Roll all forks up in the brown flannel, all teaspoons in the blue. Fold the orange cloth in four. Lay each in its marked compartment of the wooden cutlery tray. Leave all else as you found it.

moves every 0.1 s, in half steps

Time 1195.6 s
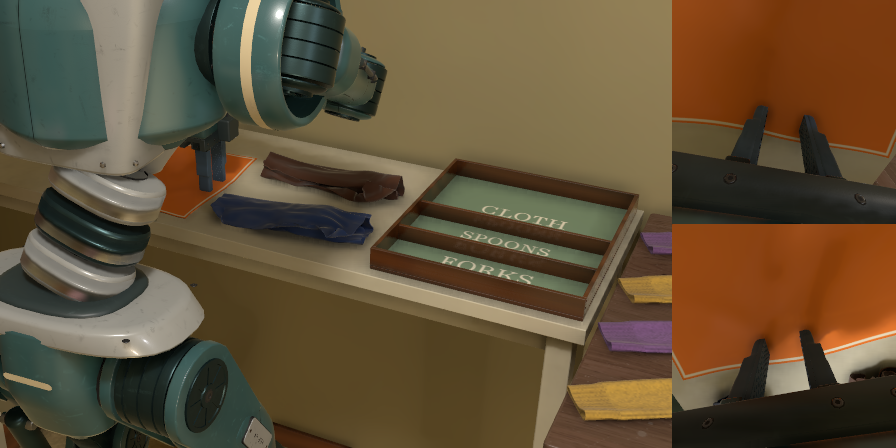C528 R451678626500600500541500591029e506616575 L405677647500600500459500409031e343593616

hold
R499500502500500500497 L500502500500500500497
hold
R500500500500500500497 L498502499500500500497
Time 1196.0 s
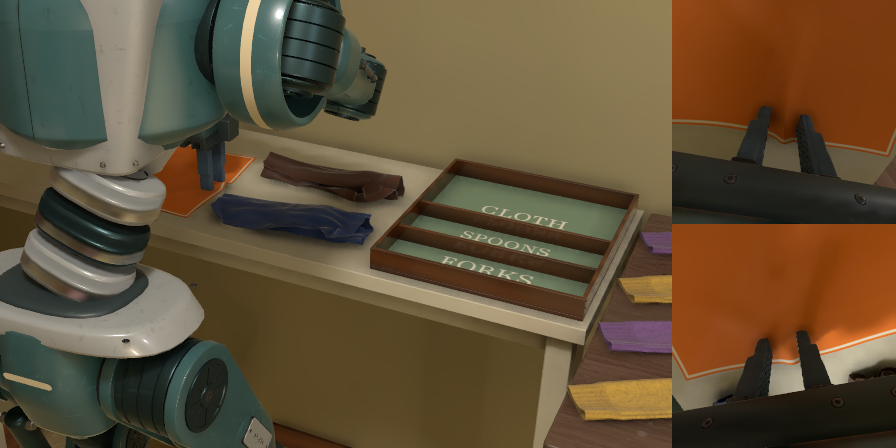C528 R451678627500600500541500591023e506616575 L405677647500600501459501409025e343593616

R500502500
R500502500500500500497 L500502500498500499497
hold
R500500500500500500497 L500502500500500500497
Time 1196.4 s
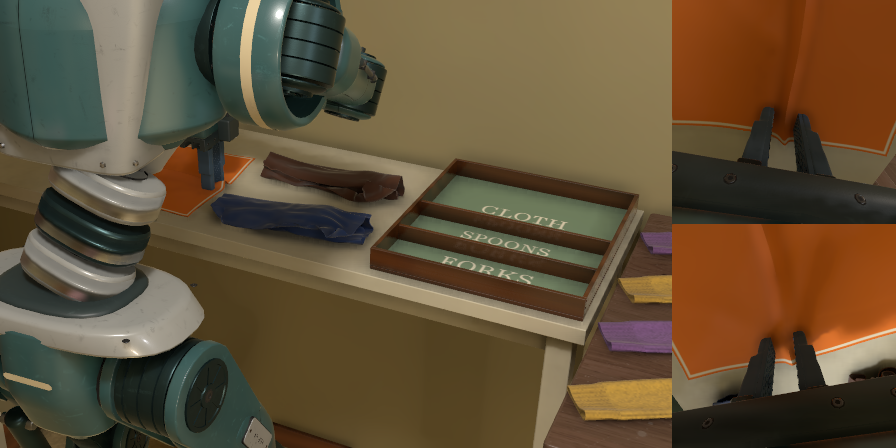C528 R451678627500600500541500591017e506616575 L405677647501600500459500409019e343593615

hold
R500502500500500500497 L500502500499500502497
hold
R500500500500500500497 L500502500500500500497
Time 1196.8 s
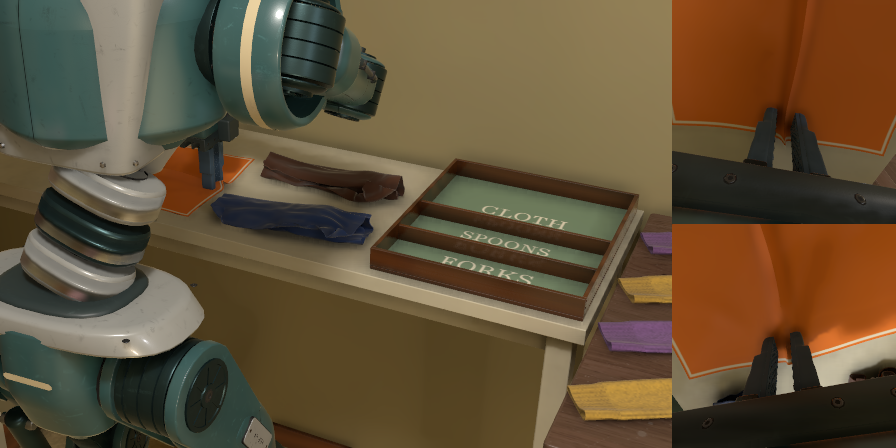C528 R451678626500600500541500591012e506616575 L405677647500600500459500409013e343593616

hold
R502502501500500500497 L500502500500500500497
hold
R500500500500502500497 L500502500498500499497
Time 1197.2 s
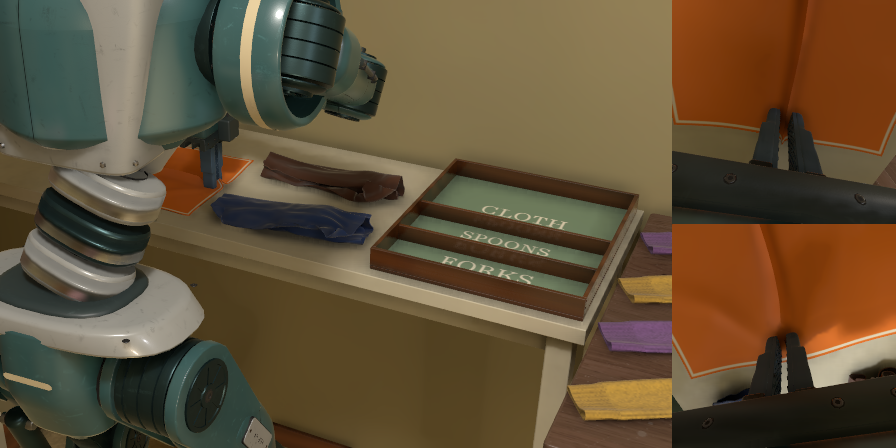C528 R451678627500600500541500591003e506616575 L405677647500600500459500409006e343593616

hold
R500502500500500500500 L500502500500500500497
hold
hold
hold
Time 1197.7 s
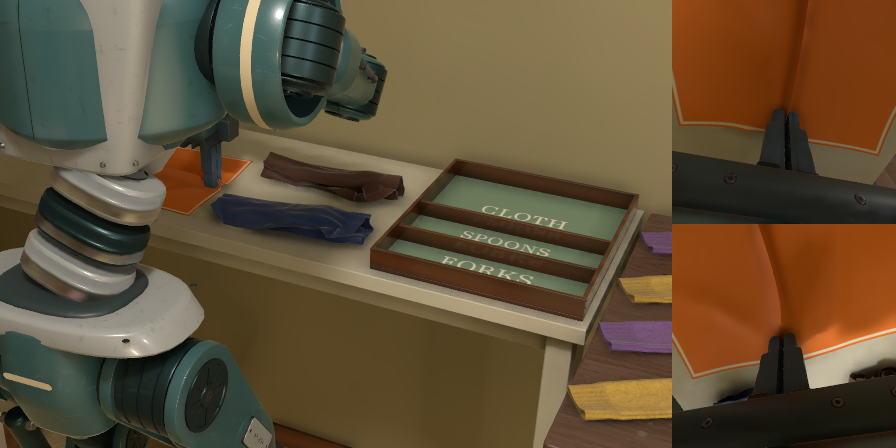C528 R451678626500600500541500591002e506616575 L405677647500600500459500409002e343593616

R500494500 L499496502
R500486500 L499488502500500500507
R502474501e508482507 L501474503
R502464501503502499500 L502464501503500499500
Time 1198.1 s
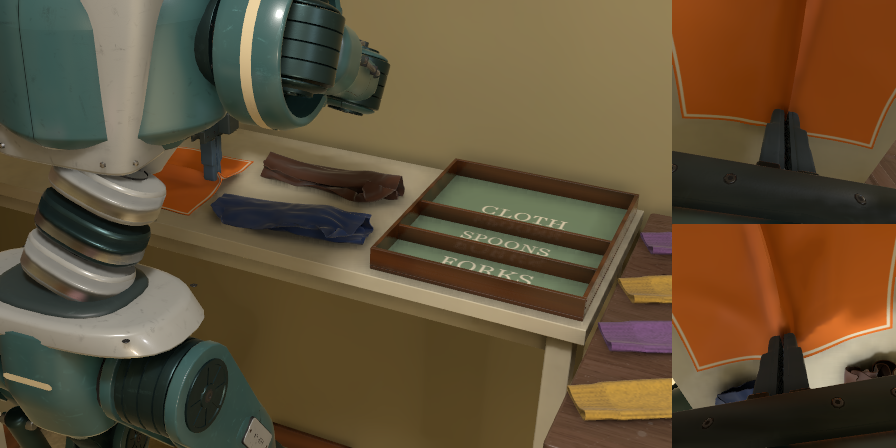C528 R451673627500600501541499591002e507614576 L405674647500600500459501409002e342592615

R500458500 L502456501
R500454500503502499500 L501454503503502499500
R499454502 L501454503503502499500
R501454503503500497500 L501456503503502499500
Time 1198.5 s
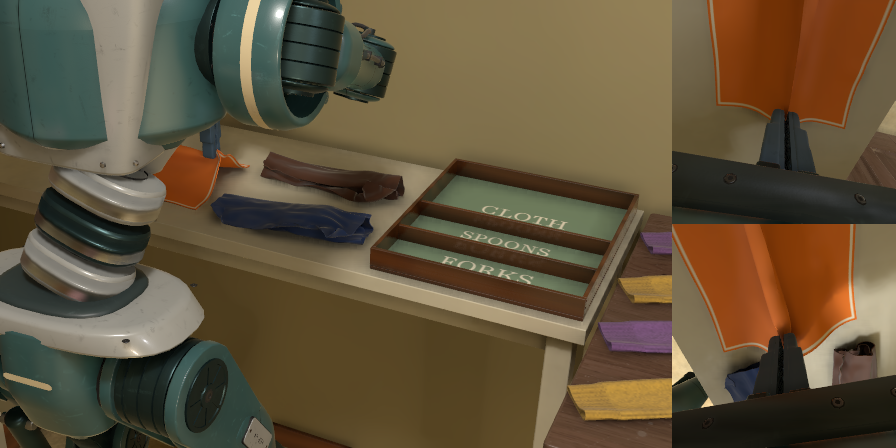C528 R451663627501600503542497591002e509610577 L405663648501600503458503409002e340589614

R501456503503502497500 L502456505503502499500
R502456505 L504456506503502499500
R504456506503502499500 L505456509503502499500
R505456509503502497500 L506456511503502497500
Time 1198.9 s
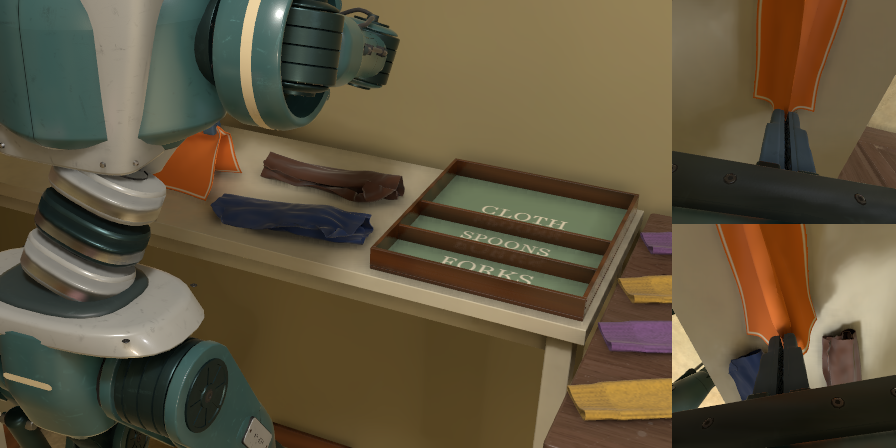C528 R452653628502600505544494590002e510606579 L406654649503600505457506410002e338586613

R506458511503502497500 L505458513505502498500
R505464513503500497500 L507464516
R507474516503500497500 L508476516503500499500
R509482519504500500500 L512482522503500497500e511486509
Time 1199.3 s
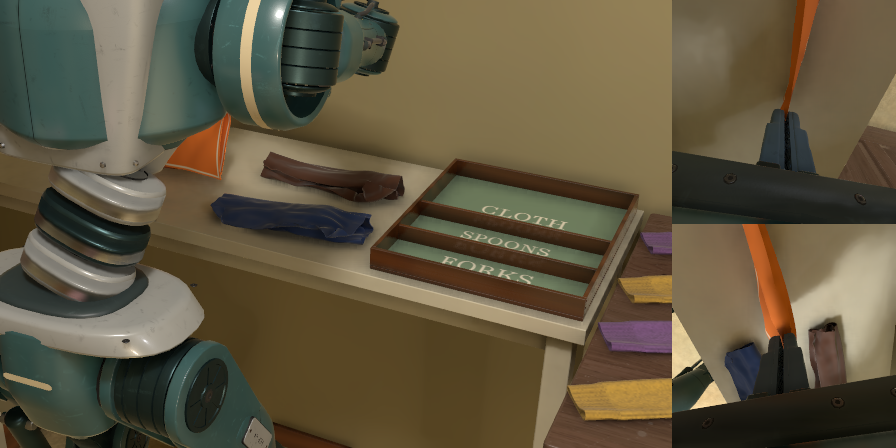C528 R453646631504600508544491589002e510601580 L408647653504600508456509411002e339584614

R515488528504500500500 L516488530505500498500e517492511
R520492536505500498500 L520490536505500498500e524496516
R519492542506500496500 L521494543505500498500
R520492545 L522494548505500498500
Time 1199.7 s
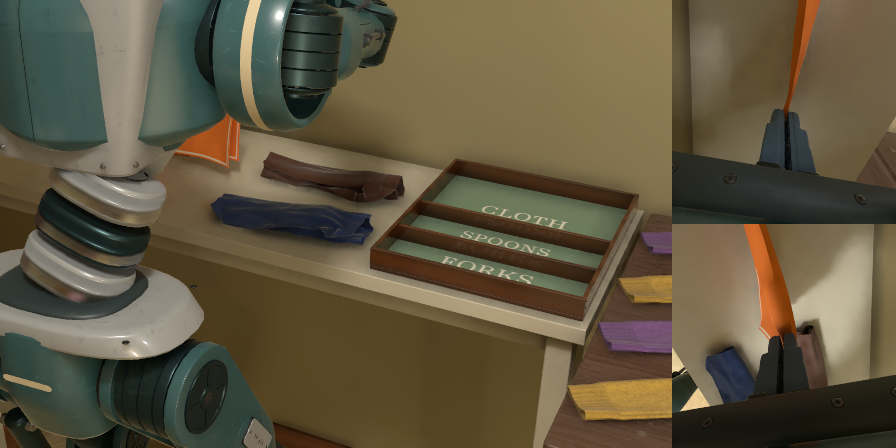C528 R457644639506599512544487589002e509599581 L412644661506599511456513411002e343582617

R521494543503500497500 L522494546505500498500
R521496539505500498500 L521496539505500498500
R516496530 L514498529
R509498519 L509498521503500499500
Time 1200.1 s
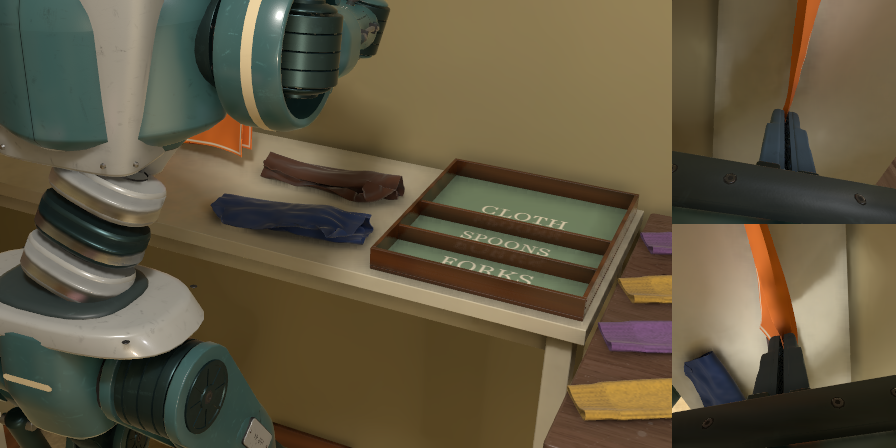C528 R461643647506599514544485589002e506596582 L416644669507599514456515411002e349582620

R504500510 L504498510
hold
hold
hold
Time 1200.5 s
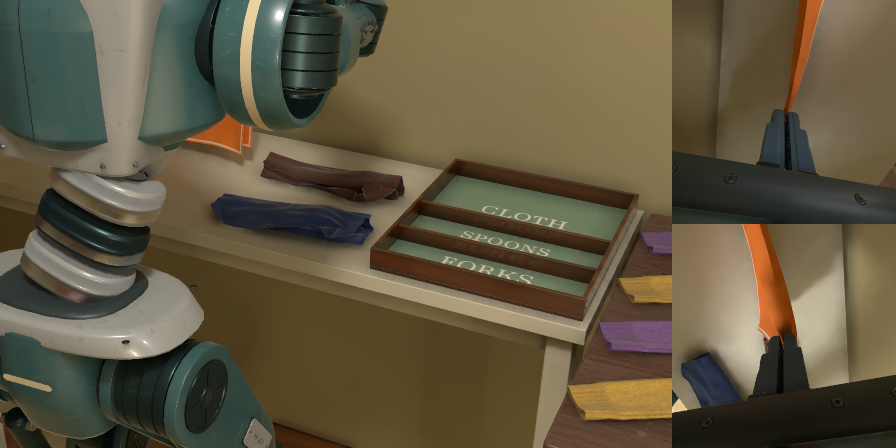C528 R462643648506599514544485589002e506596582 L416643670507599514457516411002e350583620

hold
hold
hold
hold
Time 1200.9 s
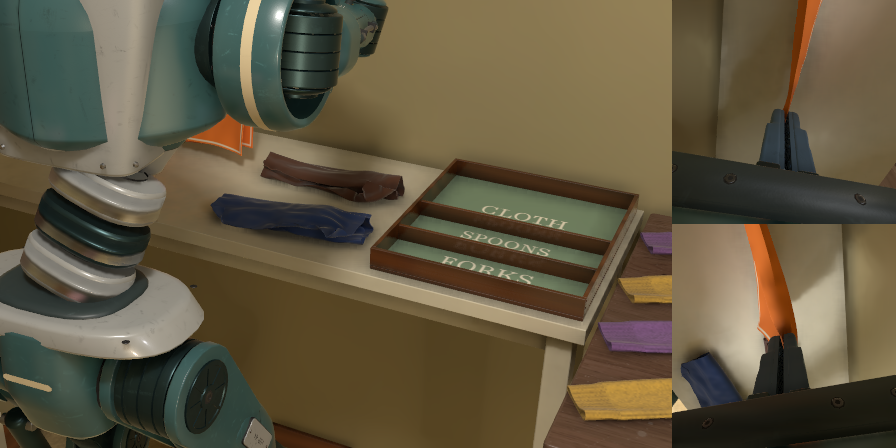C528 R462643648507599514544485589002e506596582 L416643670507599514457516411002e350583620

hold
hold
hold
hold
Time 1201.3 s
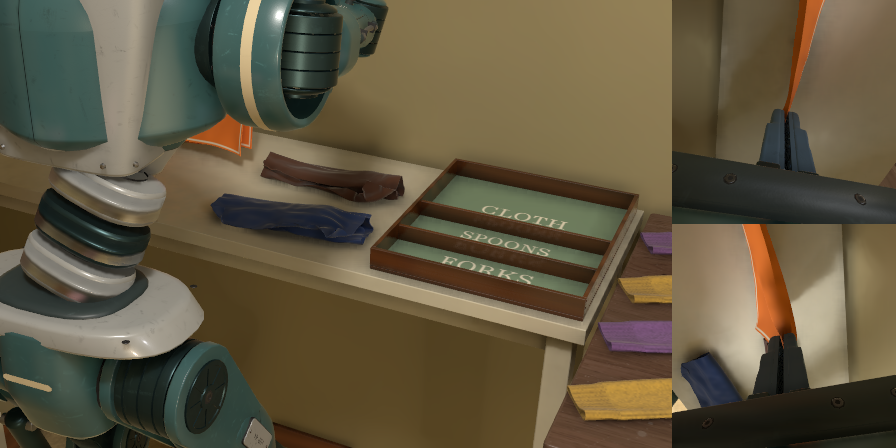C528 R462643648507599514544485589002e506596582 L416643670507599514457516411002e350583620

hold
hold
hold
R500500500503500499500
R501502503505500498500 L501502503505500498500
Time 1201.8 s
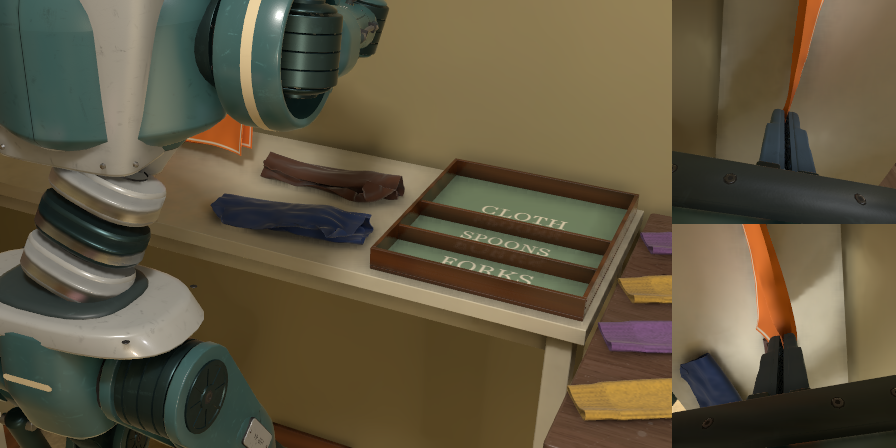C528 R462643648507599515544484589002e506596582 L416643670507599514457516411002e350583620

R502504505509500495500 L502504505510500496500
R504506506516500492500e512498498 L503506508516500492500
R505506509523500490500 L504508510522500489500
R504508510524500488500 L504510510524500488500
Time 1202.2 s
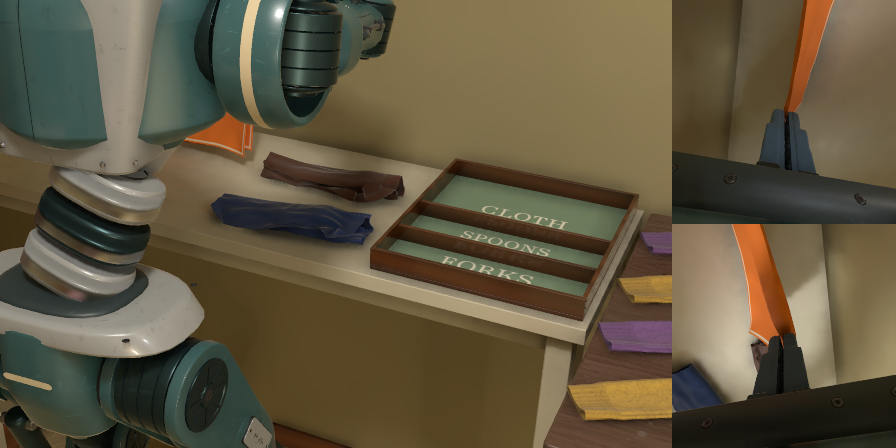C528 R463645649513595528542469585002e509596581 L417645672513595528458531415002e346583618

R504512510522500488500 L505510509524500488500
R501510507519500491500 L504512506520500489500
R500510500513500495500 L501510503514500493500
R498512495510500496500 L498512495509500495500
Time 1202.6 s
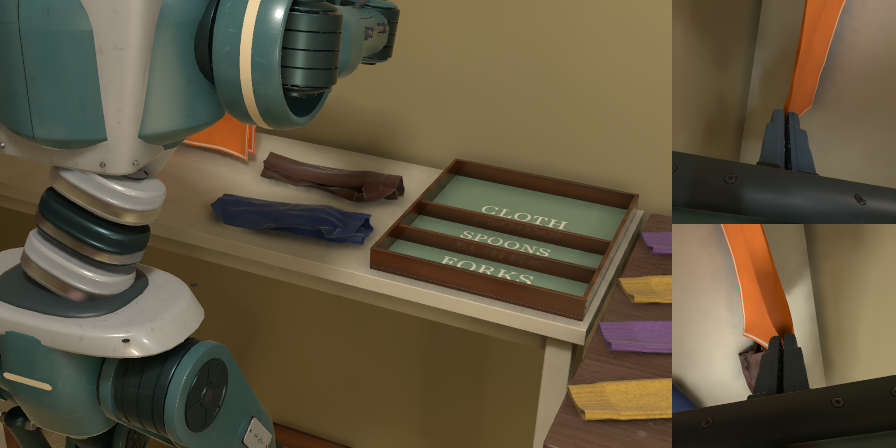C528 R463647650519590540540456580002e510598581 L418647673520589540461545420002e342586616

R496514490508500497500 L494514489508500497500
R493514484506500496500 L492514484506500496500
R491514481505500498500 L491514479503500497500
R488516478503500499500 L489516478503500499500
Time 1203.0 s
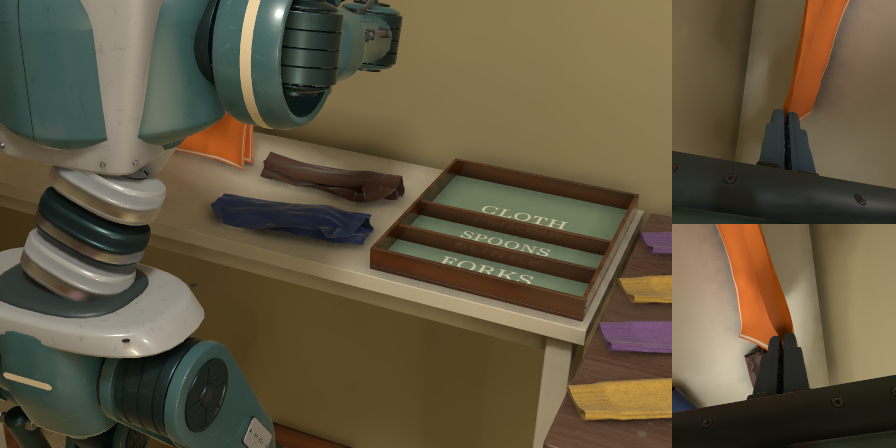C528 R461650647521587544539451578002e511600580 L416651669522587544462549422002e338587613

R488518476503500499500 L488518478503500499500
R488520476 L488520476
R489520478 L488520476
R488524476 L486524475
